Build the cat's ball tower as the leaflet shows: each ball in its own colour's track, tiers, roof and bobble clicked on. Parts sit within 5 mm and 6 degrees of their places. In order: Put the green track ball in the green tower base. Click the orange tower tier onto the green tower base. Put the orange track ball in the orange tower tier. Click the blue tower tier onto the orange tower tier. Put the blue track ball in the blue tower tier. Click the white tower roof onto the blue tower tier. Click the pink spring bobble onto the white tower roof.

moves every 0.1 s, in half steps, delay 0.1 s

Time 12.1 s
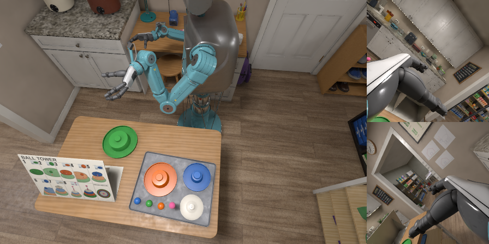C562 R415703502470500405405497530096t515488623i521606624m504606625e521727548 L414647372405501467467498594096t515512623i521394624m504394625e471714394

R498538501e492520552 L498538501e493538500
R498532501e492516547 L500532500e492534499
R500516500e492502540 L502516499e494518499
Re497494527
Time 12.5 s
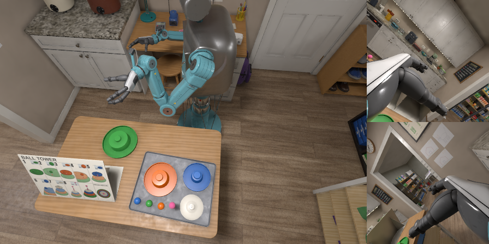C562 R415710503470500405405497530096t515488623i521606624m504606625e520730558 L413654372405502467467498595096t515512623i521394624m504394625e470721394

hold
hold
hold
R500500500 L501510484500500497500t500497501i500503501m500504500
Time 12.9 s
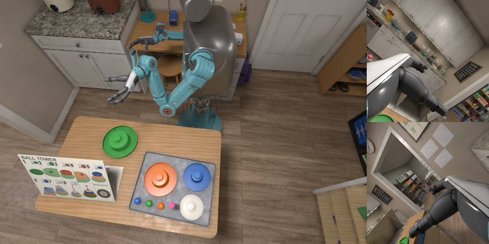C562 R415710502470500405405497530096t515488623i521606624m504606625e520729562 L414654372405501467467498594096t515512623i521394624m504394625e469721394

L500522466501500494500t500491501i500509501m500509500
L497538443503502490500t500488501i500511501m500512500
L495550427504502485500t500488500i500512500m500512500
L497556419505502479500t500489500i500511500m500512500e545512453
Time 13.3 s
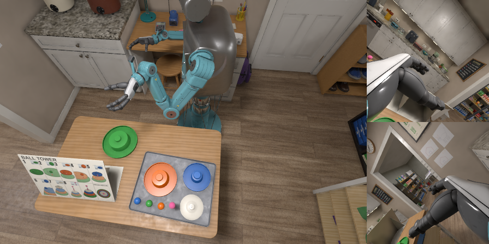C562 R415710503470500405405497530096t515488623i521606624m504606625e520729562 L413659365405505468468498595085t515503625i521404626m504402625e474724390

L501558414507502475500t500488500i500511500m500512500e544508452
L508562414508504473500t500489500i500511500m500511500e543506457
L512562416509504471500t500489500i500505500m500502500e544504462
L519562419508504470500t499500500i500501500m500501500e544502462
